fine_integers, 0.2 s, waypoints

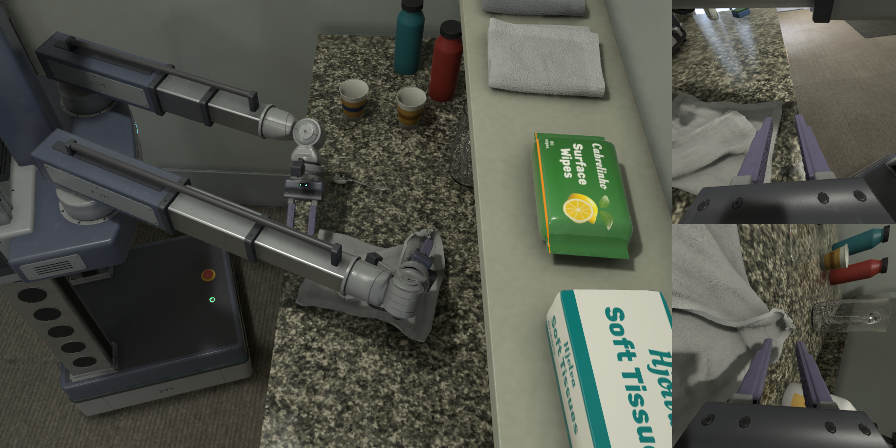R 713 -479 75, 46 69 -56, 53 30 79, 33. L 463 -397 78, -30 -77 -55, -93 36 0, 31. Camera 364 -1160 1174, 14 58 -80, 97 -25 -1
71307,-47891,7518,11229,24140,13905,3342,46300,-39700,7788,12666,-18482,6734,3125

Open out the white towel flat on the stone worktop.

70390,-49703,8035,13563,23356,14733,3342,46429,-40171,7754,12587,-18531,6673,3125
